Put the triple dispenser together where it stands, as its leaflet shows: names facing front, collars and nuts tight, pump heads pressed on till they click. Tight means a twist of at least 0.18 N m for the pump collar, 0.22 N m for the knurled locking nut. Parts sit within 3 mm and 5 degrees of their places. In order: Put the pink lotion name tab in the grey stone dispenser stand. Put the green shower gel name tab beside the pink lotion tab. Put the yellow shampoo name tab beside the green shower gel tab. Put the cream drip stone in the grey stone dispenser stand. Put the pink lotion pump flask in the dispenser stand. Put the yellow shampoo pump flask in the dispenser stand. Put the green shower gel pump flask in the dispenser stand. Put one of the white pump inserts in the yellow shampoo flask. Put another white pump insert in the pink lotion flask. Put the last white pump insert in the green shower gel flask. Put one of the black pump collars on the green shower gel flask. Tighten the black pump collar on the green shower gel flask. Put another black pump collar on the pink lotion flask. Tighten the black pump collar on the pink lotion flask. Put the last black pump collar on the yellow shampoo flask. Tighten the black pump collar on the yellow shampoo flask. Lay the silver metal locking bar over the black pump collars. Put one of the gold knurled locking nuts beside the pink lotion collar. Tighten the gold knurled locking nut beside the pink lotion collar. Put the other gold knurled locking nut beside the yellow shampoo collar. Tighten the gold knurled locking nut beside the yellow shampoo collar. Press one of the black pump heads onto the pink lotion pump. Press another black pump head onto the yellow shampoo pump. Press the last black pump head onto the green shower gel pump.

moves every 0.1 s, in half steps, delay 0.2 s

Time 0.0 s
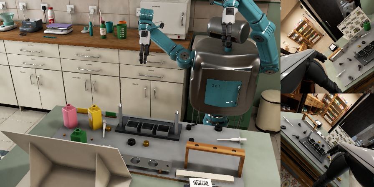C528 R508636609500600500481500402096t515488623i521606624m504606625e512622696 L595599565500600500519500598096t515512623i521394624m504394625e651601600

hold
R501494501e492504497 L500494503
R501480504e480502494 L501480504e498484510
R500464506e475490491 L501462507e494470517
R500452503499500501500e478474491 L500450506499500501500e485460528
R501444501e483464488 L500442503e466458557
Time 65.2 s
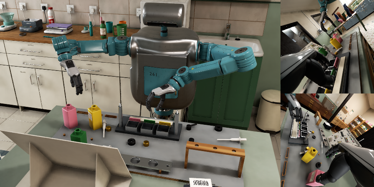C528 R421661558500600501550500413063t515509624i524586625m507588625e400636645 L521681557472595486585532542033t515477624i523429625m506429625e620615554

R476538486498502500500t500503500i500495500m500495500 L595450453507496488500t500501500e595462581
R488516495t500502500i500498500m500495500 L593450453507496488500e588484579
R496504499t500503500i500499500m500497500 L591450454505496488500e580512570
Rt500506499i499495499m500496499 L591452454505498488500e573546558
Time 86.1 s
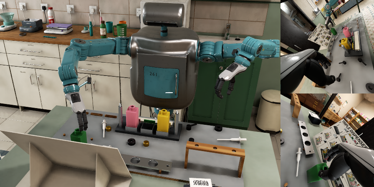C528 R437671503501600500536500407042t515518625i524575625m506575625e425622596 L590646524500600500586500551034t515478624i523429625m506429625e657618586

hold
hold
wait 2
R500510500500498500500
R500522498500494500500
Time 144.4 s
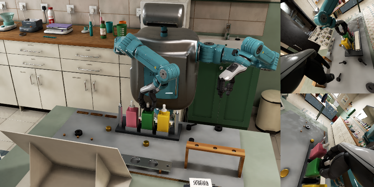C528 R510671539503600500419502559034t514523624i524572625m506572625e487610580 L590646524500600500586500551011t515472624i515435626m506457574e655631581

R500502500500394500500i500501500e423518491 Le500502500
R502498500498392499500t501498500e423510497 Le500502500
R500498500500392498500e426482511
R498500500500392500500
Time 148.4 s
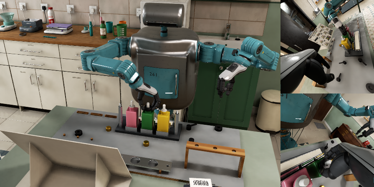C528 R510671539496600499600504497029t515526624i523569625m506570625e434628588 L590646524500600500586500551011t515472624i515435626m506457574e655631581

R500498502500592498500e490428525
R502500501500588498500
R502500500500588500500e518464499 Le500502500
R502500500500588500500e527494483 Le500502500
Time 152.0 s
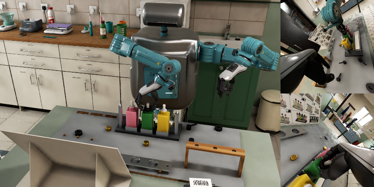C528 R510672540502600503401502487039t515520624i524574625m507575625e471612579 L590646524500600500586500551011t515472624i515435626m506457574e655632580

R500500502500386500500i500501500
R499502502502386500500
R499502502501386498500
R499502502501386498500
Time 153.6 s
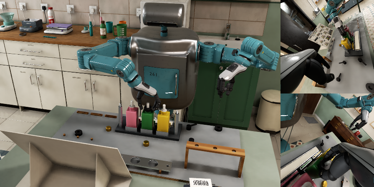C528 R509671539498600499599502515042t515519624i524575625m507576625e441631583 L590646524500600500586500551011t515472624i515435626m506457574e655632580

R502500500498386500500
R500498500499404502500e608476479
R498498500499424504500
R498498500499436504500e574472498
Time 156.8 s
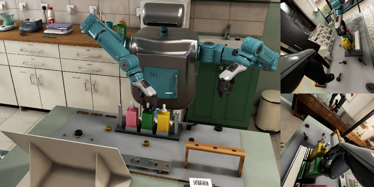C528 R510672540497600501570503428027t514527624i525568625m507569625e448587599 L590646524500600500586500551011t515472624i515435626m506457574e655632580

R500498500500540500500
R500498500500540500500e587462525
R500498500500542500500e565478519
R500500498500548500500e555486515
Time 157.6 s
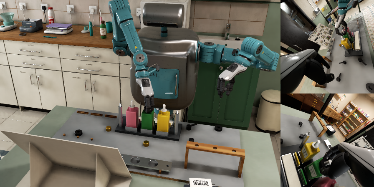C528 R510672540498600503510503401027t514527624i525568625m507569625e478573607 L590646524500600500586500551011t515472624i515435626m506457574e655632580

R500504498500606500500t506533487i496482494e500540451
R500504500500616500500e498560435
R500506502502612501500e500576428
R500506502502596501500e502576435
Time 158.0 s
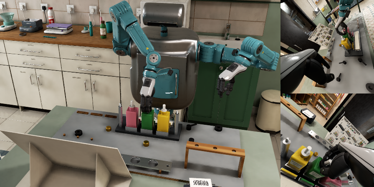C528 R510672539501600502443502418027t515527624i524569625m507569625e478581598 L590646524500600500586500551011t515472624i515435626m506457574e655632580

R500506500502572501500e506564451
R499506502502540500500
hold
Rt513533487i497484495
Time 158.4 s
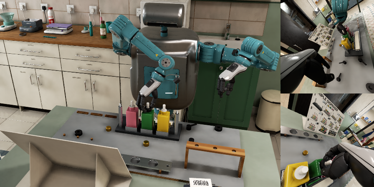C528 R510672539501600502409502458027t509527623i524568625m507569625e479593588 L591646524500600500586500551011t515472624i515435626m506457574e655632580

hold
Rt510524492i498488497m499488496
R498504500502502500500t502507498i500496499m500496499
Rt499500500i500501500m500501500
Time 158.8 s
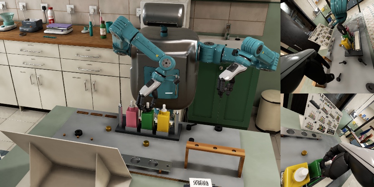C528 R510672539501600502409502459027t510527624i524568625m507569625e479593588 L590646524500600500586500551011t515472624i515435626m506457574e655632580

Rt500499500m500501500
R500504502t501499500i500502500m500502500
Rt501499500i500502500m500502500
Rt502493500i500507500m500506500
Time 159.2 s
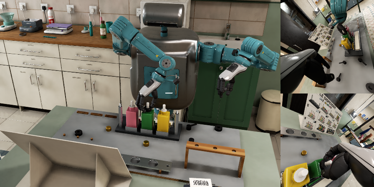C528 R510672540501600502408502460032t509524624i524569625m508571625e479593588 L590646524500600500586500551011t515472624i515435626m506457574e655632580

Rt504492500i500507500m499505500
Rt504495500i500504500m499502500
Rt503499500
Rt502501501i500499500
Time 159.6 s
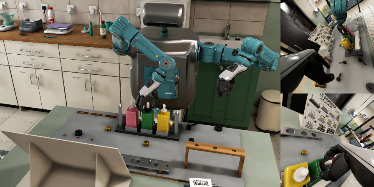C528 R510672540502600503408503460045t512517624i524576625m507576625e479593588 L590646524500600500586500551011t515472624i515435626m506457574e655632580

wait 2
Re493506496
R500500500500502500500t501500500
hold
R500502500500498500500e493506496
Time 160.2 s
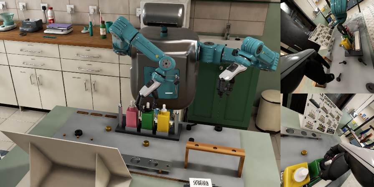C528 R510672540502600503408503460043t514518625i524575625m507575625e478594587 L590646524500600500586500551011t515472624i515435626m506457574e655632580

R500500500500478500500e471510493
R500500500500458500500e448518491
R498500500500438500500e426524492
R498498500500424500500
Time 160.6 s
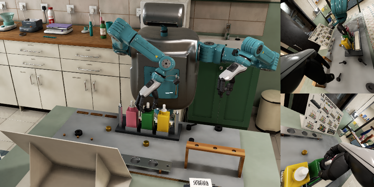C528 R510672540501600503413503451043t515518625i524575625m507575625e472596586 L591646524500600500586500551011t515472624i515435626m506457574e655632581

R500496500500430498500
R502496501500446498500
R502500501500470500500
R500502500500490500500
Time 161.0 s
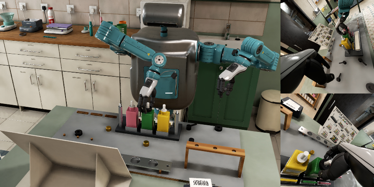C528 R510672540500600503447503415043t515518625i524575625m507575625e458598587 L590646524500600500586500551011t515472624i515435626m506457574e655632580

hold
hold
Rt500503500i500498500m500497500
R500500500500502500500t500509500i500492500m500492500
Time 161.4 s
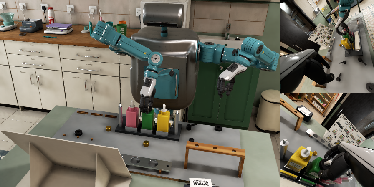C528 R510672540500600503455502411043t515518625i524575625m507575625e457598587 L590646524500600500586500551011t515472624i515435626m506457574e655632580

Rt500512500i500489500m500488500
R500500500500504500500t500502500i500498500m500499500
R500500500500522500500t501510497i499497499m499497498
R500504500500544500500t502524492i498491497m499491496e539500490
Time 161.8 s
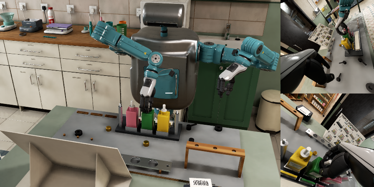C528 R510672540500600503454502411031t515523625i525569626m507569626e457598587 L590646524500600500586500551011t515472624i515435626m506457574e655632580

R500504498500564500500t504535486i498484495m499484493
R500504498500576502500t506533487e549532475
R500504500500570502500t509534487i497484496m499481493e534552471
R498504500502556500500t513533488e522552474
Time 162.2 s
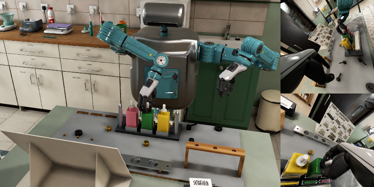C528 R510672539501600502421502439026t508527623i525567624m506570625e467601584 L591646524500600500586500551011t515472624i515435626m506457574e655631581

R499502502502532500500t516533487
hold
Rt519534487i497488496
R499504502
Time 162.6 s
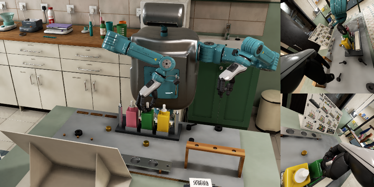C528 R510672539502600502408502461025t505528623i525565625m506570625e470607581 L590646524500600500586500551011t515472624i515435626m506457574e655631581

Rt515526492i497490497m499485495
Rt505509498i499497499m500495498
Rt499500500i500501500m500501500
Rt500499500i500501500m500501500
Rt501498500i500502500m500501500
R500502500500502500500t501498500i499502500m500502500
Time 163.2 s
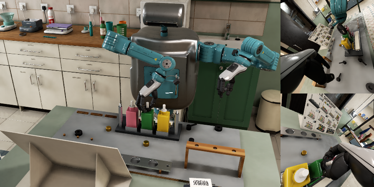C528 R510672539502600502408502461028t503526623i525566625m507571625e469607581 L590646524500600500586500551011t515472624i515435626m506457574e655631581

R500502500t503493500i499506500m500506500
Rt507492501i499509500m500507500
Rt508495501m500503500
Rt507498501i499503501m500499500
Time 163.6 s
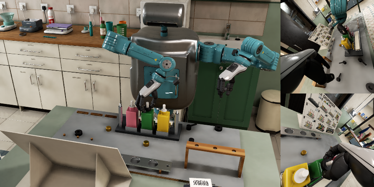C528 R510673540502600502408502462037t506521623i525571625m507576625e470607581 L590646524500600500586500551011t515472624i515435626m506457574e655631581

hold
Rt503500500
hold
hold
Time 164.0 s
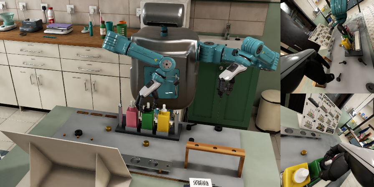C528 R510673540502600502408502462044t515518624i524576626m507576625e470607581 L590646524500600500586500551011t515472624i515435626m506457574e655631581

R500494500t500496500i500504499m500504500e495508497
R500490500e495508497
R500482500i500503500e495508497
R500470500500498500500e491512496
R500456500500494500500e490496502
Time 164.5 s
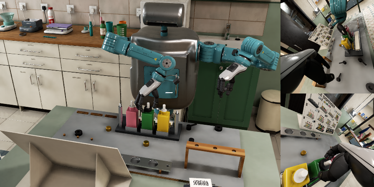C528 R510670540502600502408502462051t515514624i524579625m507580625e469608580 L590646524500600500586500551011t515472624i515435626m506457574e655631581

R496446499500486500500e493464514
R484440500500472500500e474444527
R465444501500460500500e444452533
R438458499500446500500e407472538
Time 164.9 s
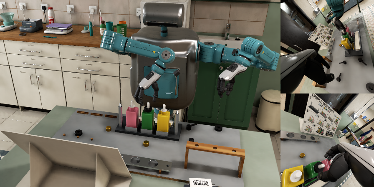C528 R509659539501600502413502451051t515514624i524580625m507580625e465603583 L591646524500600500586500551011t515472624i515435626m506457574e655631581

R413472498500438500500e378490548
R394486498500434498500
R386496498500432498500
R382502497500432500500
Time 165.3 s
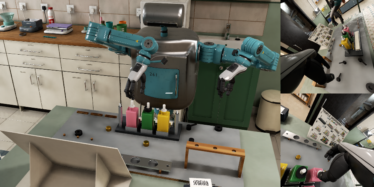C528 R491652539500600502442502419051t515514624i524580625m507580625e441600593 L590646524500600500586500551011t515472624i515435626m506457574e655632581

R380504498500434500500
R384512499500434500500
R390522499500432500500
R402544496500432498500
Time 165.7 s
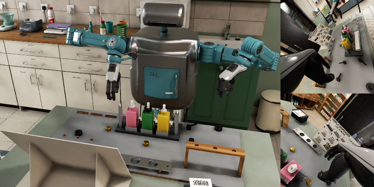C528 R466653538500600502488502401051t515514624i524580625m507580625e415612612 L590646524500600500586500551011t515472624i515435626m506457574e655632581

R413564498498432499500
R421584499498432500500
R427594498498432500500
R429600498498432500500
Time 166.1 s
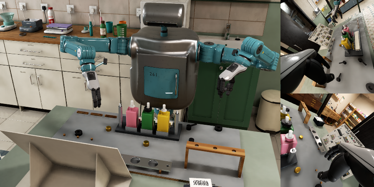C528 R447666537500600501538501408051t515514624i524580625m507580625e405625624 L590646524500600500586500551011t515472624i515435626m506457574e655632581

R432598499498434500500
R440588499498440500500
R450572498498448500500e517530461
R465550499500464502500
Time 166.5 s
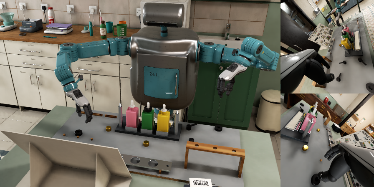C528 R432687537500600501576500435051t515514624i524580625m507580625e406637621 L590646524500600500586500551011t515472624i515435626m506457574e655632580

R477530500500478502500
R490516501500488502500
hold
hold
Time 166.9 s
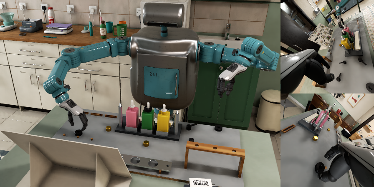C528 R427695537500600501587500451051t515514624i524580625m507580625e408640616 L590646524500600500586500551011t515472624i515435626m506457574e655632580

R500498500
hold
hold
R500506500
R500514500
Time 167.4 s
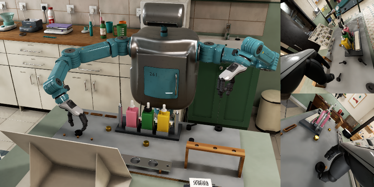C528 R427695537500600501587501452051t515514624i524580625m507580625e409640616 L590646524500600500586500551011t515472624i515435626m506457574e655632580

R500526498498502499500
R499534496
R500530498
R501520498
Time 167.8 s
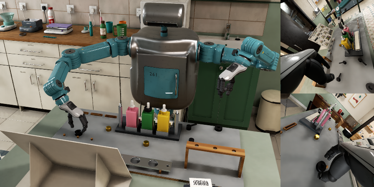C528 R427699536500600500587500451051t515514624i524580625m507580625e409642616 L590646524500600500586500551011t515472624i515435626m506457574e655632580

hold
R500502500
hold
hold
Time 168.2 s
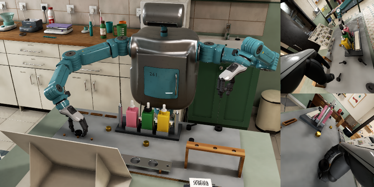C528 R427702536500600500587500451051t515514624i524580625m507580625e409643615 L590646524500600500586500551011t515472624i515435626m506457574e655632580

R500502500t501506500i500494500m500495500
R500504500t501512500i500489500m500489500
Rt500512500i500488500m500488500
Rt500501500i500499500m499500500
Rt500505499i500497499m500499499
Rt501511497i499495498m500496498
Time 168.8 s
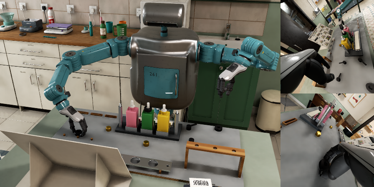C528 R427703536500600500587500451031t515523624i524570626m507570625e409644615 L590646524500600500586500551011t515472624i515435626m506457574e655632580

Rt501515497i499492498m500492498
Rt501508499i499494499m500496499
R500496500
R500490500t501508498
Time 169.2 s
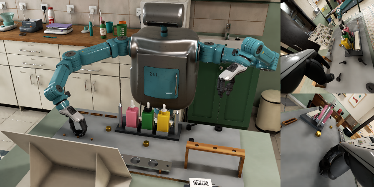C528 R427703536500600500587500451029t515526624i524569625m506570624e409644615 L590646524500600500586500551011t515472624i515435626m506457574e655632580

R500482500t501510498i500494499m500495499
R500476500
R504464501500496500500t501511498i499493499
R511454501500490500500
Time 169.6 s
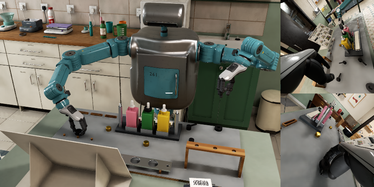C528 R427700536500600500587500451029t515525624i524569625m506569625e409642615 L590646524500600500586500551011t515472624i515435626m506457574e655632580

R523438502500480500500e503472489
R536422503500470500500t501512497e509464479
R549408504500460500500e517462469
R557402504500452500500t501513497i499493498m500494498e525460462
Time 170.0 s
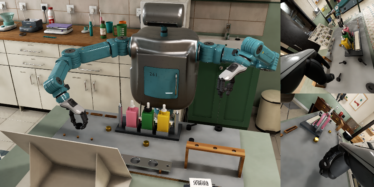C528 R430689537500600499592500460029t515525624i524569626m507569625e410637613 L590646524500600500586500551011t515472624i515435626m506457574e655632580

R561398505502450500500t501514496i499492498
R564400506502450500500
R572416506502448500500
R583434508500448500500
